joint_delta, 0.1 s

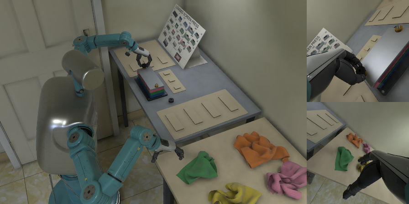R joints 133 84 -86 123 86 -86 39, 474 -370 194, 0 0 -100, 100 0 0, 96, tips 15 -12 123, 21 106 124, 4 106 125. L joints 140 88 -110 113 80 -69 26, 515 438 113, -1 1 -100, -100 0 1, 25, tips 15 -27 124, 24 -67 125, 7 -66 125. Torso joints 159. Base. Camera 273 -1202 1318, 13 72 -68, 98 -20 -2

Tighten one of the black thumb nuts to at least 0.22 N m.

R500501500500500500500500 L474487516394709527119485t502481494i498511497m500510496 B500500500
